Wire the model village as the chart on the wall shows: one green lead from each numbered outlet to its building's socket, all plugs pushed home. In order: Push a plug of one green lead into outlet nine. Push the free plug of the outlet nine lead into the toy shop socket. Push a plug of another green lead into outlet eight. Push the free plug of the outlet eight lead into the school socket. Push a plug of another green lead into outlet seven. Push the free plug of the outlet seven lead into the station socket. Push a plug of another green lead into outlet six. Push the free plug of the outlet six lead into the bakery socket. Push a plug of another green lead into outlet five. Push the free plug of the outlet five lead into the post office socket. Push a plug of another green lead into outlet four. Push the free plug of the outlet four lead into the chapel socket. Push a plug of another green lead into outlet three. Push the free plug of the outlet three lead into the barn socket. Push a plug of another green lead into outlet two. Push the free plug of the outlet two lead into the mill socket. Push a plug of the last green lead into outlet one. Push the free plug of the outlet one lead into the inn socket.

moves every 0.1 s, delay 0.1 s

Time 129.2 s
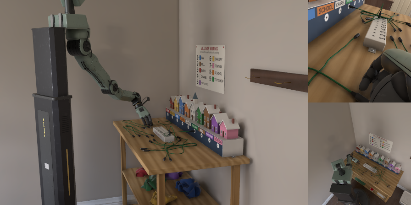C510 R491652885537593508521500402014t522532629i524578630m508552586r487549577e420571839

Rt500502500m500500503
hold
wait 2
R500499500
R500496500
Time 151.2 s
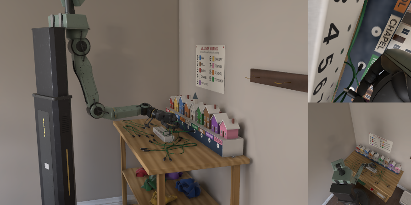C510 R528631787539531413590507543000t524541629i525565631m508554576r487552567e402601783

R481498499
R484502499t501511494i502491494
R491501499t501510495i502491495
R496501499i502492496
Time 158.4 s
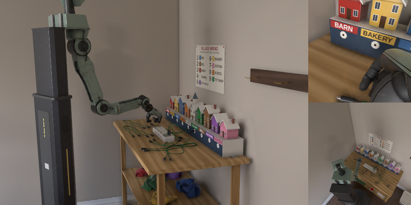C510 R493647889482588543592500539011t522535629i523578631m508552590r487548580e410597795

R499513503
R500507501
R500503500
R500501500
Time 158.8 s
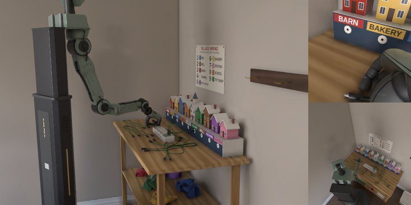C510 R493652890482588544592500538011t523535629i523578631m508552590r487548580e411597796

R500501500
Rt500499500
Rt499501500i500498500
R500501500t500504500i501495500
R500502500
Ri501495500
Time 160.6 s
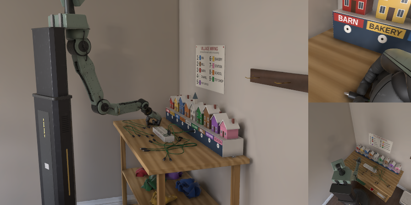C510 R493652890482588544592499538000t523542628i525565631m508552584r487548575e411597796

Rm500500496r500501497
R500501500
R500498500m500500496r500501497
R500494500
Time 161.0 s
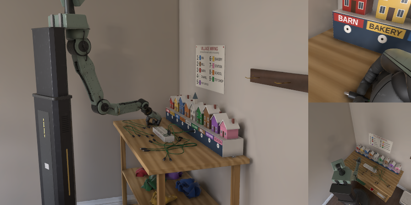C510 R493652890482588544592500538000t523542629i525565631m508552580r487549571e411597796

R504484496500502501500t501516492i503485491m500501497r500501497
R508477490500506501500t500511494i502489493m500501498r500501497
R515477479500516502500t500510495i502490494m500501498
R521482471500526503500t501512494i503488493m500502499r500502499
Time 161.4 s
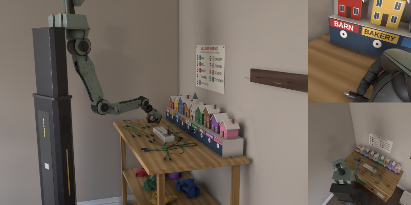C510 R496645887485588545595501531000t523542629i525565631m508553576r487551568e409598794

R523487470500530503500t501514493i503487492
R522490472500530503500t501516491i501485490
R520492473500531504500t503518490i498484489
R520493474500532504500t504519489i504482488
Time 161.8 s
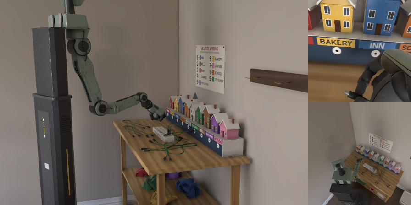C510 R506639874501587549599506487000t522542629i525565631m508554575r487552567e408598793

R520493475500532503500i504482488
R519493476500532503500
R519493476499532504500
R520493476499532504500
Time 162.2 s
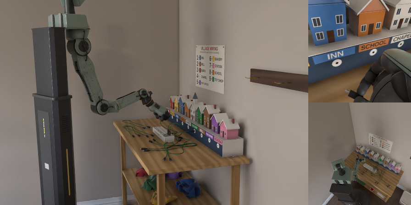C510 R515636862520587545581512442000t522542629i525565631m508554575r487552567e412596797

R521493476500532504500
R523494474500531504500
R528498472499531504500
R532504473499530504500
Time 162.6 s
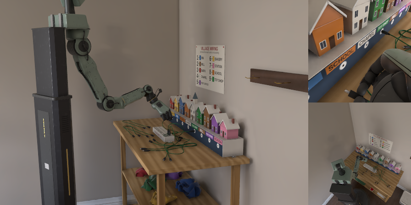C510 R525633850534588534544517412000t522542629i525565631m508554575r487552567e424590805

R528513484499520503500
R520521495499508502500
R511518500
R505509502500500500500
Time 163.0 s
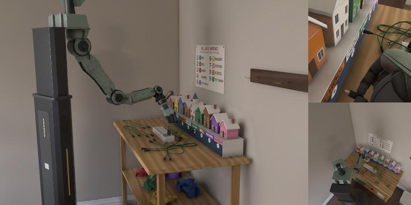C510 R536640844537590524521517404000t522542629i525565631m508554575r487552567e435582810

hold
R500501500t503517491i504483489
Rt503513493i503487492m500500499r500500499
R500500500t502509496i502491495
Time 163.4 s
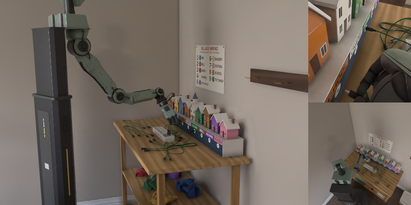C510 R537641844537590524521517404000t522542629i525565631m508554575r487552567e435582810

hold
R502500501499497502500
R505500501498493505500m500500501r500500501
R507500501499494505500
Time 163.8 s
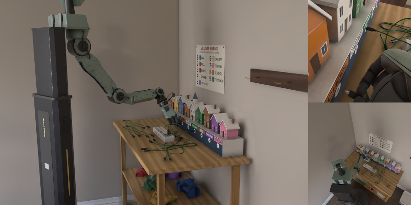C510 R538641845534591525524517404000t523542629i525565631m508554575r487552566e437581810

R506500501499496503500
R505499501
R504500501
R504500502
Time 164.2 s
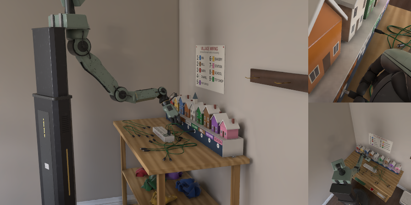C510 R540642845529592525528517405000t523542629i525566631m508554575r487552567e439579811

R505498502
Rt502511495i502489493
Rt503513494i502487492
Rt503514492i502485490
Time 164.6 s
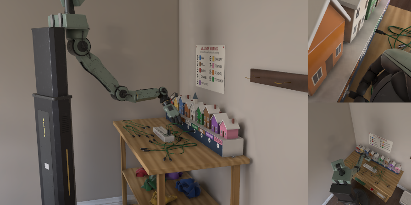C510 R541642845529592525528517405000t522542629i526566632m508554575r487552567e440578811

Rt503516491i502483488
Rt504518490i501481486
Ri502480486
R501499502t505519490i504481487
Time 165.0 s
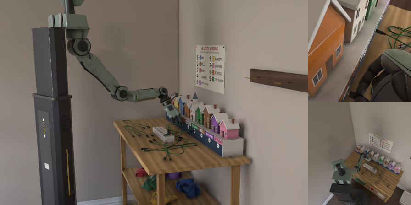C510 R541641845529592525528517405000t522543629i525566631m508554575r487552567e440578812

R502498503
R504498504
R506497505
R508497506
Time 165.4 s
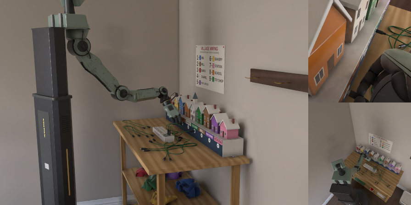C510 R541641845529592525528517405000t522543629i525566632m508554575r487552567e441577812

R510496506
R512496506
R511497506
R510497506t503518490
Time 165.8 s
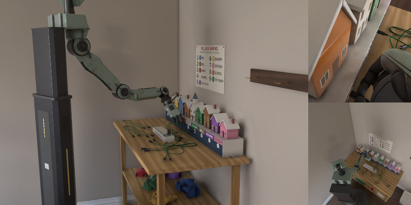C510 R543641846529593524527517405000t521543628i524566632m508554575r487552567e443575813

hold
hold
hold
R503497504t504514493i503484490
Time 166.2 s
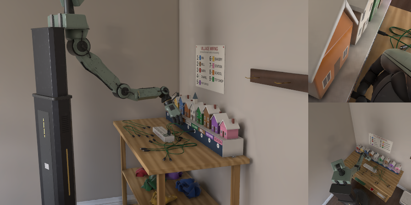C510 R543641846529593525527517405000t519544628i524567632m508554575r487552567e443574813

R500497503t501505498i501494497
R499498503t500499500i499500500
Ri499500500
Rt500498500i500500499
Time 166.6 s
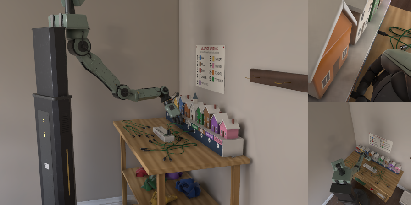C510 R543641846530592525527517405000t519543628i524568633m508554575r487552567e442576813

R500499502t500498500i500500499
R499497501t500496500i500502499
R497493500t501494500i500507498m500499504r500498503
R492483496t502491502i499511498m500498508r500498506
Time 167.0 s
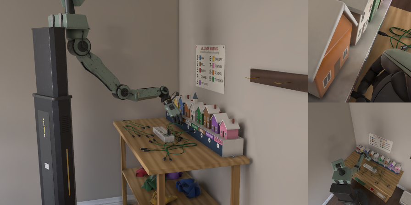C510 R543640846530592525528517405003t519540628i524571632m508554576r487552567e441576813

R487473492t502490501i499511498m500498509r500499506
R484471487500497500500t502494501i499506500m500499508r500499507
R483472483500494500500t501498499m499500506r500499506
R483474479500493499500t501501499i500499500r500498505
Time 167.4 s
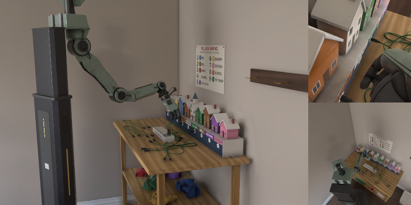C510 R537628843529592526531517406018t522530629i523582630m508552586r487550575e434584807

R483479473500491498500i500499500r500499503
R481484467500488498500m500500501
R480486463500487498500
R479490458499484497500
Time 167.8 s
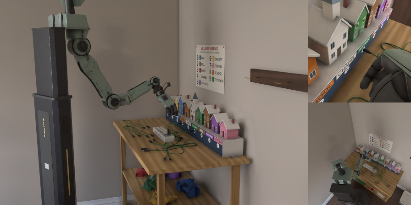C510 R528619831527591531546516413016t522531628i523581631m508552589r487549579e423593796

R477494454499482497500
R475496451500480497500
R474498450500479496500
R475500451500479496500
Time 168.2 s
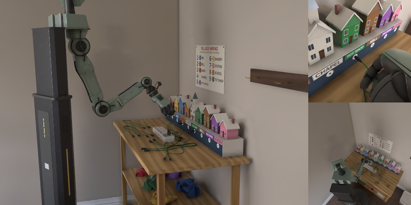C510 R518616811522590538570513429016t523532628i523581631m508552589r487549579e405600781

R477501455500481496500
R478501458500482497500
R479503460500483497500
R481505462500483497500
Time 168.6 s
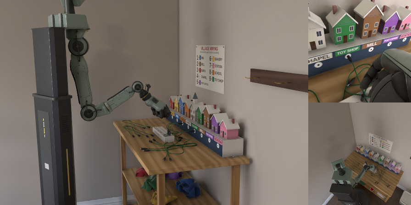C510 R507616791515589543588508453016t523532628i523581631m508552589r487549579e391602774

R481509463500484497500
R481513463500484497500
R480520462500484497500
R481529462500484497500
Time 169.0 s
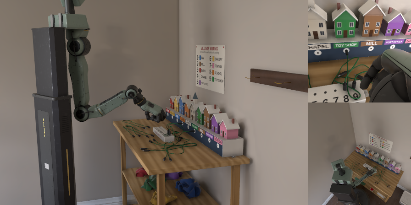C510 R497621775508588546597504477016t523532628i523581631m508552589r487549579e385603774

R482537465499484498500
R486541473499487498500
R491538482499491499500
R496525492499496500500
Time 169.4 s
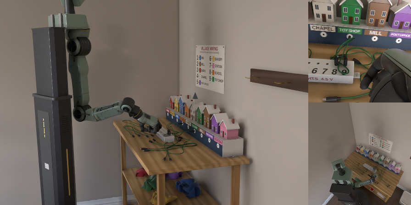C510 R490637761501588548600500498016t523532628i523581631m508552589r487549579e386603774

R499513498
hold
hold
hold
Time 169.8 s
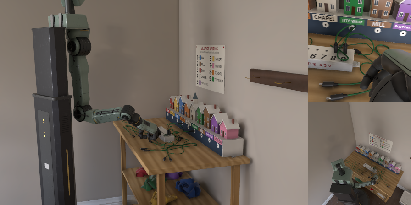C510 R489642760500588547600500500016t523532628i523581631m508552589r487549579e386603774

R500500500
R500500501500499500500t499502500i500497500
R501501504500495500500t500502500i500497499
R502503509500491500500t500499500i500499500
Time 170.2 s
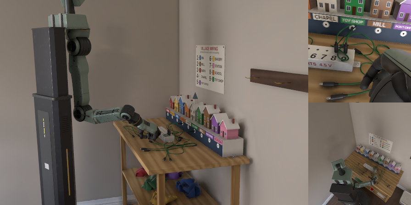C510 R489643761499588547600500503014t522533628i523579630m508552589r487549579e387603773

R504505513500487500500t500502500i500499500
R504506516500484500500t501505498i501494498m500500499r500500499
R505506516501482500500t500499500i500499500
R504509515501484500500t500499500m500500501r500500501
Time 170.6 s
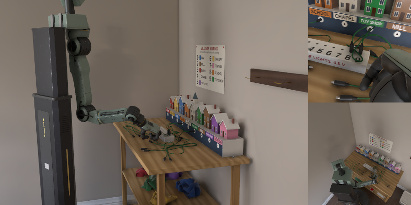C510 R491645767488588545596500526009t523535627i524576629m508552588r487549579e394602770

R503515512500491500500t500499501r500500501
R501517509500497500500t500501501
R500513504
R500507501
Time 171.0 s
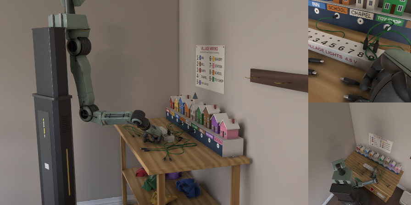C510 R491652771484588544594500535012t522534629i523578630m508552590r487549580e397602769

R500503500
hold
hold
R500501500t499502500i500498500
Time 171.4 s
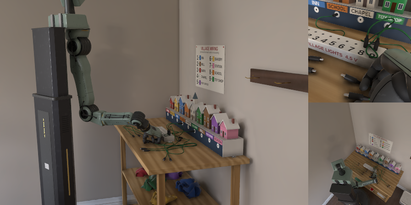C510 R491652771484588544594500534012t523534629i523578630m508552590r487549580e396602769

Rt500505500i501495500
R500502500
Ri501495500
Ri500495500
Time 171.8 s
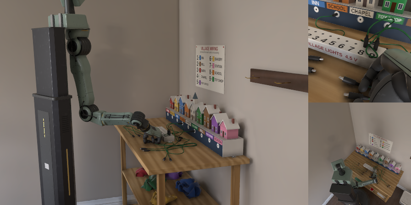C510 R491652771484588544594500534005t523539629i524573630m508552590r487549580e396602769

Ri500495500
Rt499502500i500495500
Rt499503500i500495500
Rt499504500i500495500
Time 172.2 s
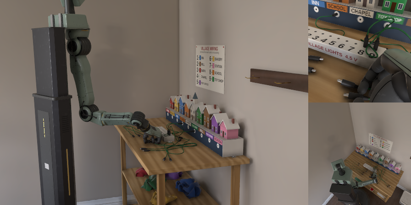C510 R491652771484588544594500534001t523540629i524568631m508552590r487549580e396602769

Rt499500500i500499500
Rt500507497i501493496m500500498r500500498
Rt501515492i503486491m500500496r500500496
Rt502520489i504481488
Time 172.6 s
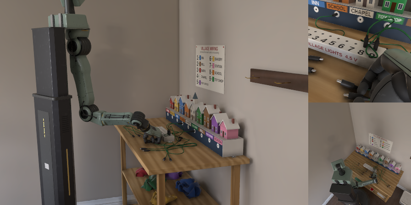C510 R491653771484588544594500534000t523542628i525566630m508552588r487549578e396602769

Rm500500496r500500496
Rt502519490m500500496r500500497
Rm500500496r500500497
R500500500t502520490m500500496r500501497
